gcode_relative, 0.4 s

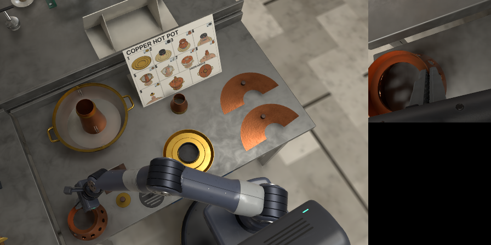R 395 589 829, 1 58 -81, 100 -1 0, 4. Base. Camera 56 339 2195, 32 -19 -93, -45 -89 3

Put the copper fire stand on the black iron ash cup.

G91 G1 X-6.2 Y-15.4 Z30.3 A0.0 B0.1 C-1.0 S0.0
